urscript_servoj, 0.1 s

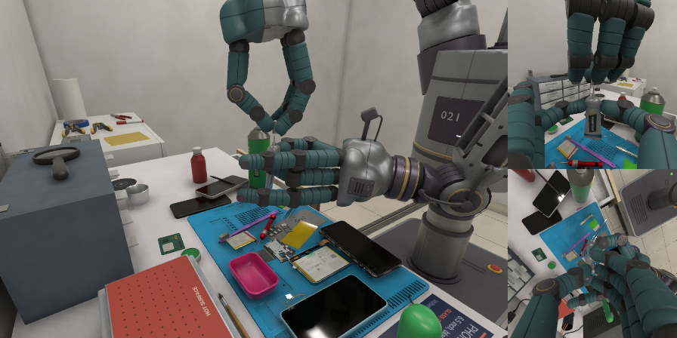R joints 0 60 18 64 -33 71 -125, 812 -65 1016, -12 5 -99, -87 47 13, 3, tips 0 -16 232, 37 8 232, 0 16 235, -37 8 232. L joints 11 79 -3 94 -63 -79 87, 816 -70 941, 63 -77 9, -77 -63 3, 26, tips 0 30 208, 37 -139 226, 0 -24 210, -37 -125 232. Torso joints 176. Camera 1126 373 1135, -48 -79 -39, -85 52 -2
servoj([0.0037, 1.0461, 0.3059, 1.1227, -0.5747, 1.2342, -2.1898]) # right
rq_move(251) # right
set_thumb([0.000, -0.016, 0.232]) # right
set_index([0.037, 0.008, 0.232]) # right
set_middle([0.000, 0.016, 0.235]) # right
set_ring([-0.037, 0.008, 0.232]) # right
servoj([0.1931, 1.3755, -0.0581, 1.6351, -1.1000, -1.3866, 1.5140]) # left
rq_move(222) # left
set_thumb([0.000, 0.030, 0.208]) # left
set_index([0.037, -0.139, 0.226]) # left
set_middle([0.000, -0.024, 0.210]) # left
set_ring([-0.037, -0.125, 0.232]) # left
set_torso([0.176])

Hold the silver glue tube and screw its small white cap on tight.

servoj([0.0005, 1.0558, 0.2975, 1.1241, -0.5838, 1.2232, -2.1842]) # right
rq_move(255) # right
set_thumb([0.000, -0.011, 0.229]) # right
set_middle([0.000, 0.005, 0.231]) # right
rq_move(241) # left
set_thumb([0.000, 0.026, 0.206]) # left
set_index([0.037, -0.143, 0.224]) # left
set_middle([0.000, -0.017, 0.207]) # left
set_ring([-0.037, -0.124, 0.232]) # left
